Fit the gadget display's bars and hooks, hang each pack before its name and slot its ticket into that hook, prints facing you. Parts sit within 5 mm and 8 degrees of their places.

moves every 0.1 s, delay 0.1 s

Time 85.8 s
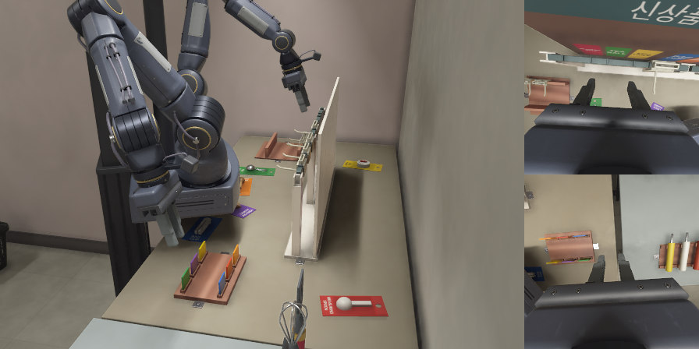C524 R453627459525597494480500402024e408524518 L532613649533594493479500402059e450512665

L501521551
L501523550
L502524551
L503525550
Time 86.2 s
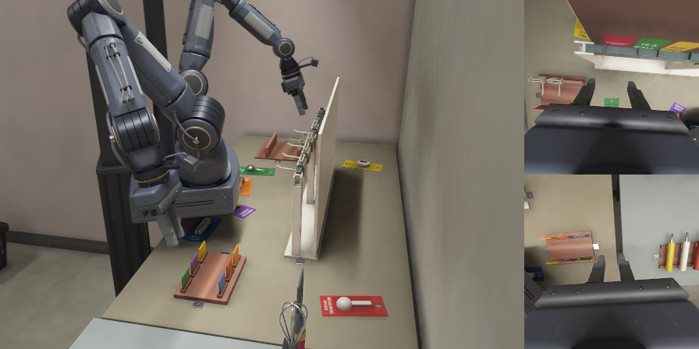C524 R453627459525597494480500402024e408524518 L532622670533594493479500402059e454516671

L502526550
L502526549
L503527549
L503528548
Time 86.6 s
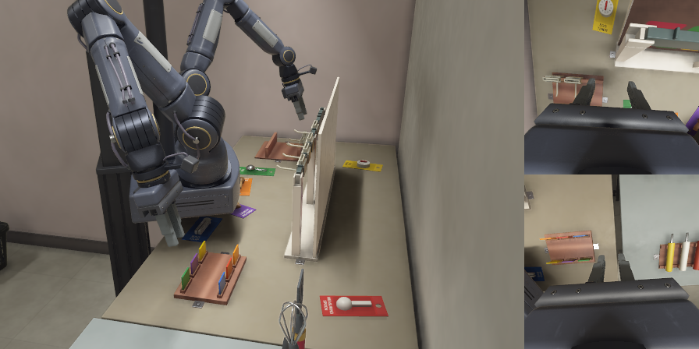C524 R453627459525597494480500402024e408524518 L534633691532594493479500402059e460523681

L503529548
L503529546
L502531542
L502532530
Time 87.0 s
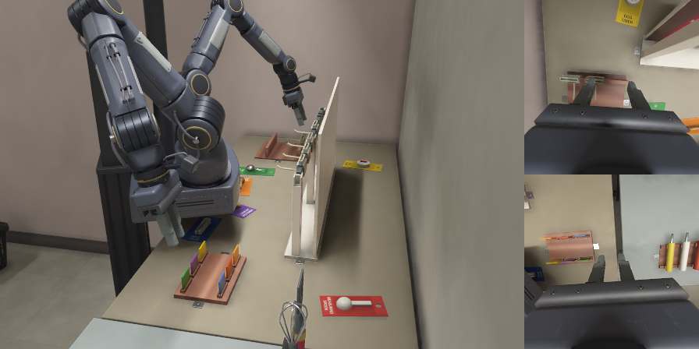C524 R453627459525597494480500402024e408524518 L535645711532594493479500402059e465535693

L501532519500499499500
L500525508
L500515502
L500507499
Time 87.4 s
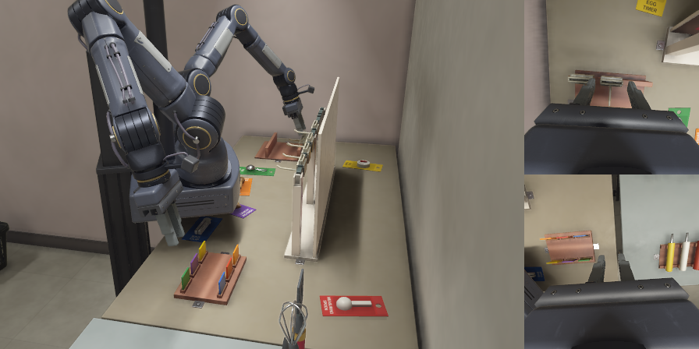C524 R453627459525597494480500402024e408524518 L536658721533594492479499402059e468546700

hold
hold
hold
L500503499
L500507498501500500500
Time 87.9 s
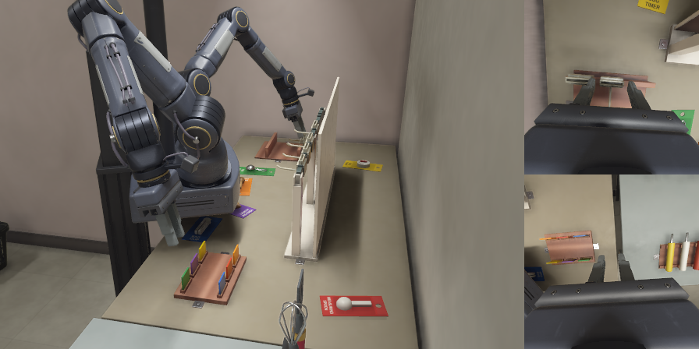C524 R453627459525597494480500402024e408524518 L536660721533594493479500402059e469547701

L500510499
L500510499
L499507500
L499502500500500500471
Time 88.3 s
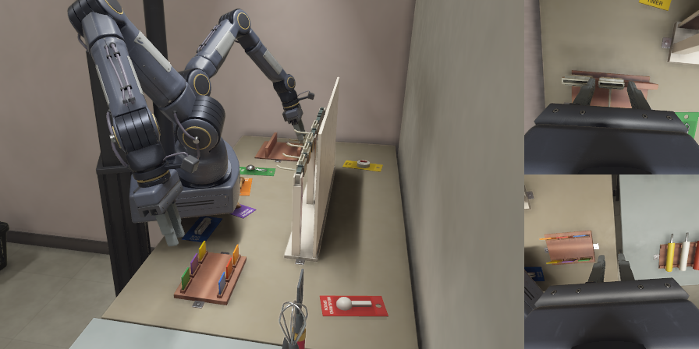C524 R453627459525597494480500402024e408524518 L536664720533594494479501402059e470549701

hold
L500500499
hold
hold
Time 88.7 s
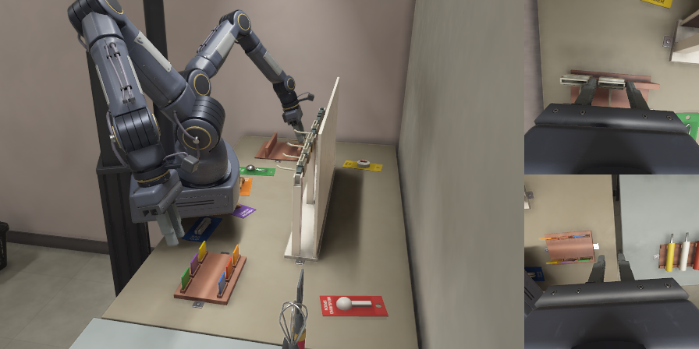C524 R453627459525597494480500402024e408524518 L536664720533594494479501402050e470550702

hold
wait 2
L499494500
L499485499
L500472498
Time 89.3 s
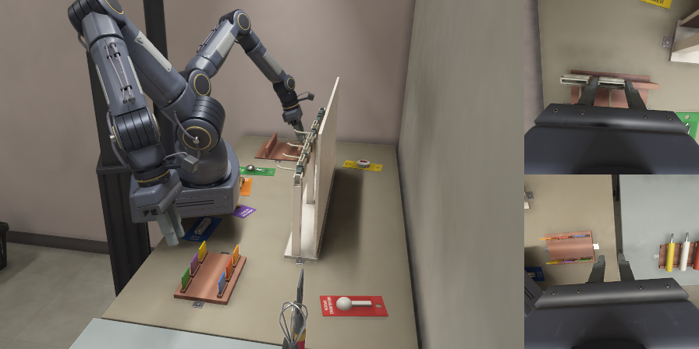C524 R453627459525597494480500402024e408524518 L536663720533594493479500402049e470549702

L500464493
L498461481
L497462468
L497462461
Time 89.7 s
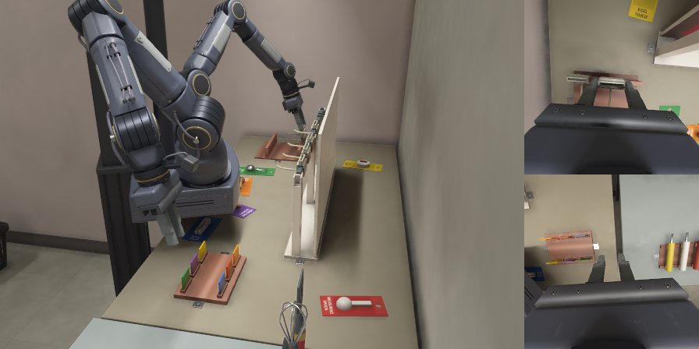C524 R453627459525597494480500402024e408524518 L535649715533594494480501402049e467540696

L498461458
L498461457
L499462458
L500462457
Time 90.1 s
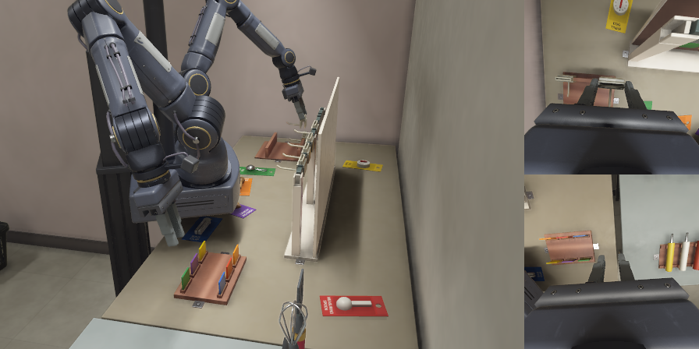C524 R453627459525597494480500402024e408524518 L534633697533594494480501402049e461526684

L500463457
L501464457
L502464456
L503466455
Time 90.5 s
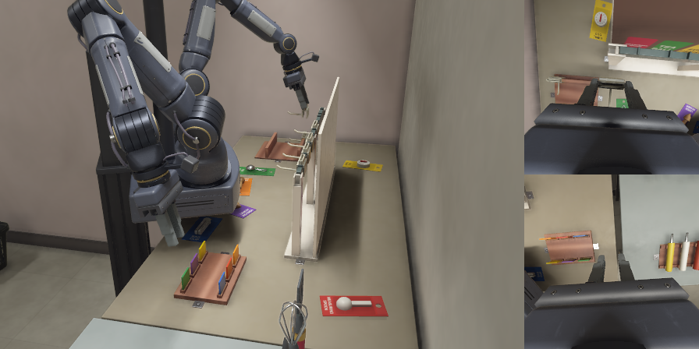C524 R453627459525597494480500402024e408524518 L535617680533594494480501402049e454517674

L504466453
L505470453
L507473451
L511481450
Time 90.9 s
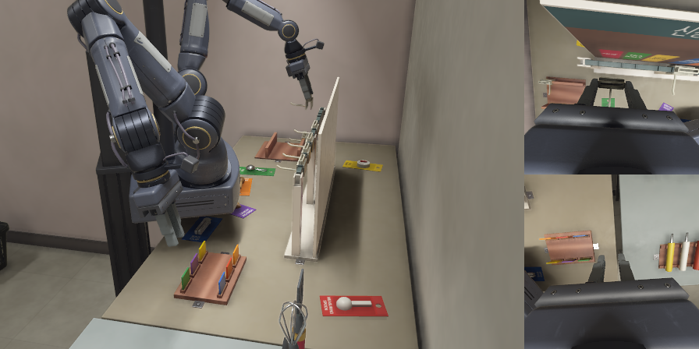C524 R453627459525597494480500402024e408524518 L536604660533594494480501402049e448513667

L513490450
L511503461500501500500
L508513473
L504517487
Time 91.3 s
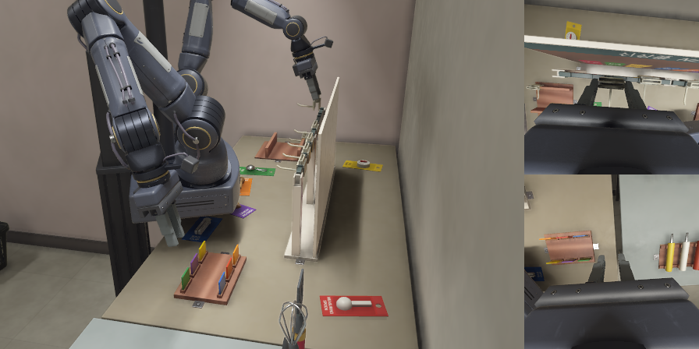C524 R453627459525597494480500402024e408524518 L541602642533594494479501402049e453512664

L501515496499500500500
L499509501
hold
hold
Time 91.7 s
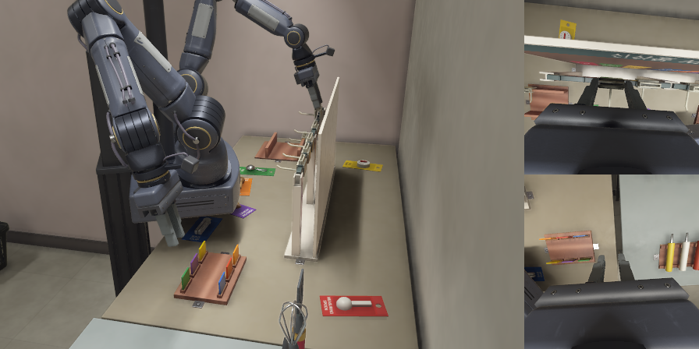C524 R453627459525597494480500402024e408524518 L542607639533594493479500402049e457513663

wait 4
L500501501
L500503501
L500505501
L500506500
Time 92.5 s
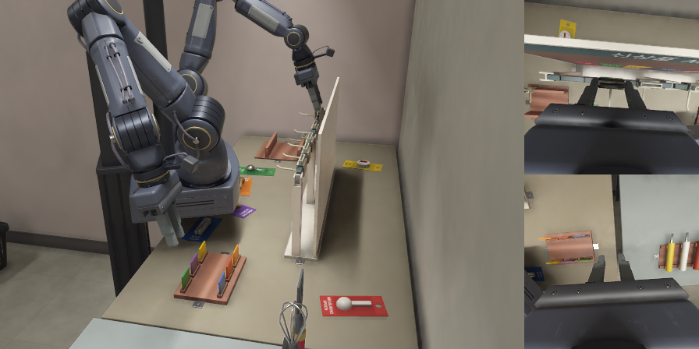C524 R453627459525597494480500402024e408524518 L542608640533594493479500402049e458513663

L500506500
L500505500
L500505501
L500505500
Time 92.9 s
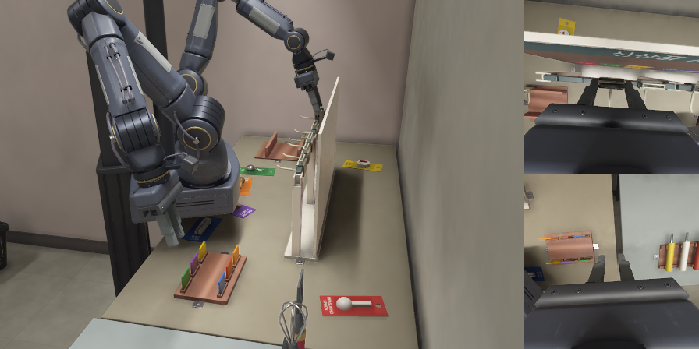C524 R453627459525597494480500402024e408524518 L542610639533594493479500402049e459514663

L499505500
L499506500
L499506500
L500506501
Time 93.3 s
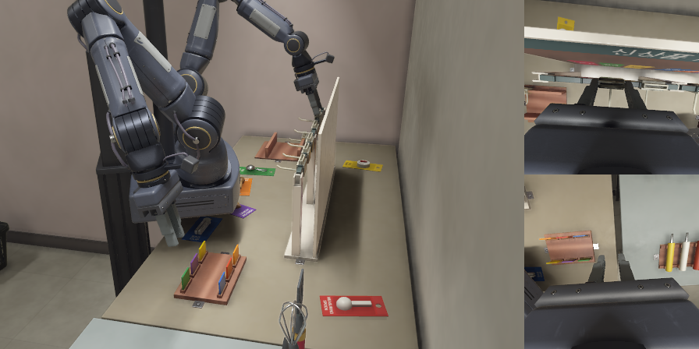C524 R453627459525597494480500402024e408524518 L542613639533594493479500402049e460514663

L500505501
L500505501
L499505500
hold
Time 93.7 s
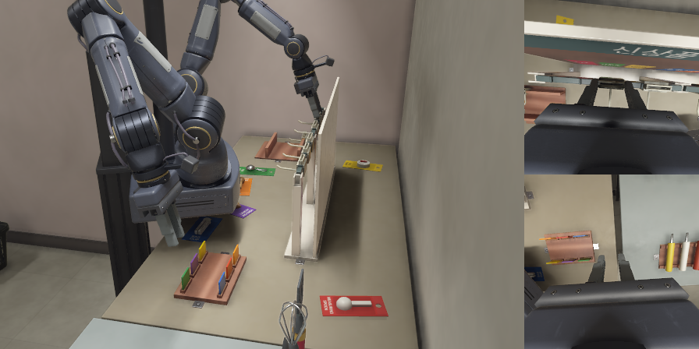C524 R453627459525597494480500402024e408524518 L542615640533594493479500402049e462514663

hold
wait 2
L500500500
hold
hold
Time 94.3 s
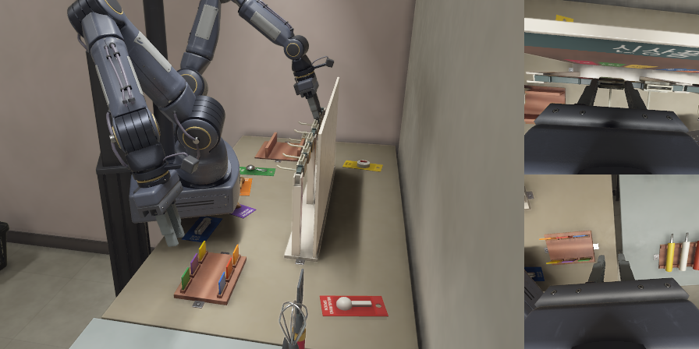C524 R453627459525597494480500402024e408524518 L542616639533594493479500402049e462515663

L500500500500500500510
hold
hold
hold
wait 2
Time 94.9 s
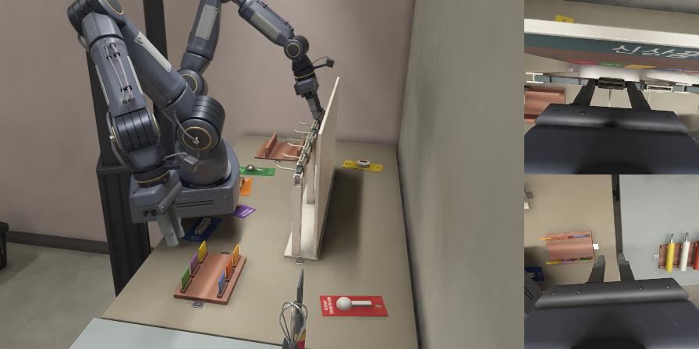C524 R453627459525597494480500402024e408524518 L542616639533594493479500402059e462515662

L499498500
L497493501
L495488503
L492483510
L490482520
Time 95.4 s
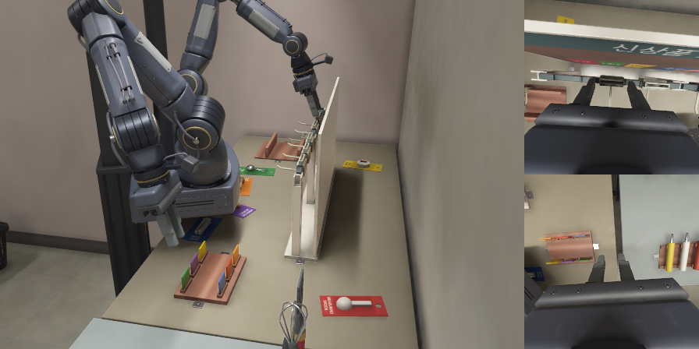C524 R453627459525597494480500402024e408524518 L541612640533594493479500402059e460514663

L491487534
L492496546
L494505551
L496511554500499500500
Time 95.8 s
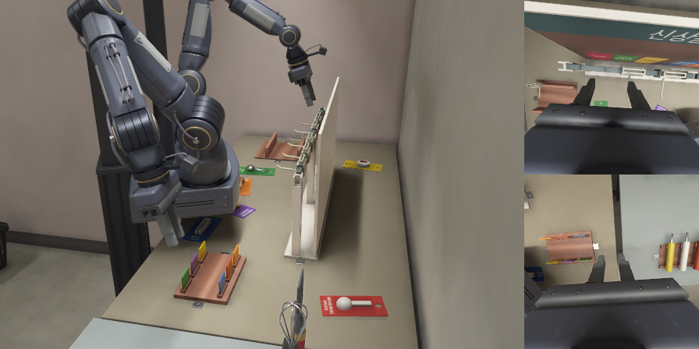C524 R453627459525597494480500402024e408524518 L537608652533594493479500402059e452513666

L499516552
L501519551
L502521550
L502523550
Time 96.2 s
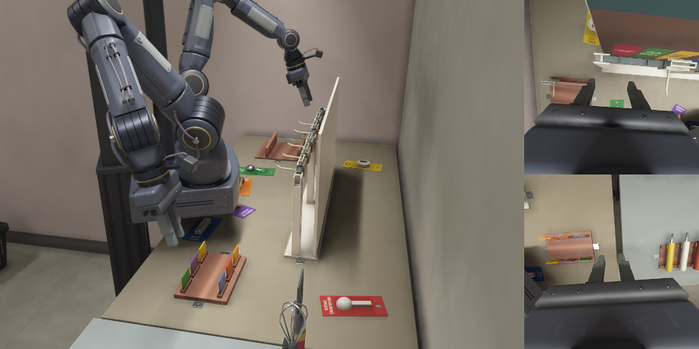C524 R453627459525597494480500402024e408524518 L537615677533594493479500402059e453516671

L502525548
L502526547
L502527547
L503526546
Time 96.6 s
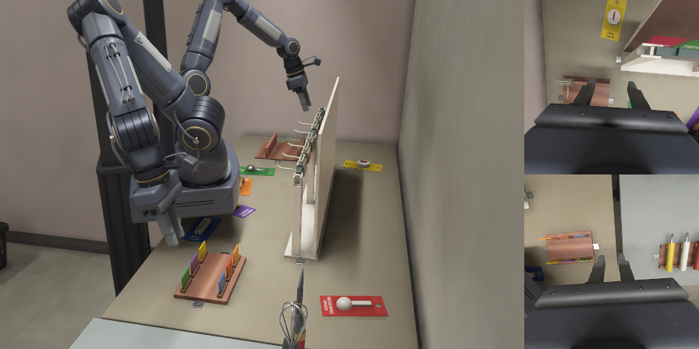C524 R453627459525597494480500402024e408524518 L538626697533594493479500402059e459522680

L503527546
L502528545
L501528545
L501528545
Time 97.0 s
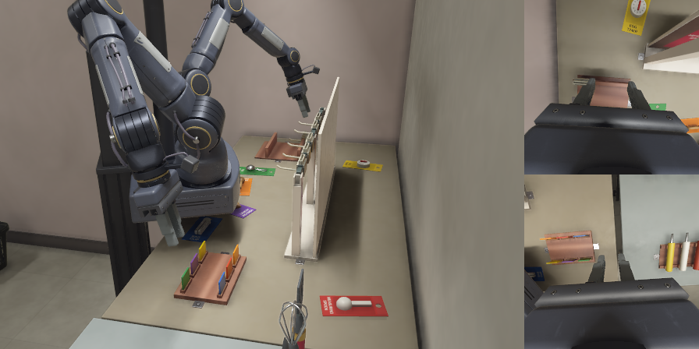C524 R453627459525597494480500402024e408524518 L539638716533594493479500402059e465533691

L501529544
L499530539
L499532530
L500530517
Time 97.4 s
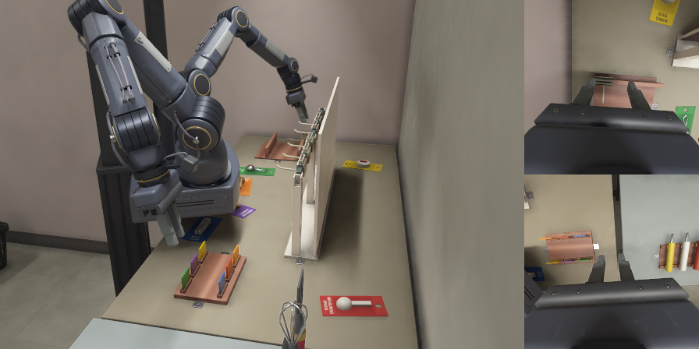C524 R453627459525597494480500402024e408524518 L539651734533594493479500402059e469547701

L500524507
L500515501
L500506499
hold
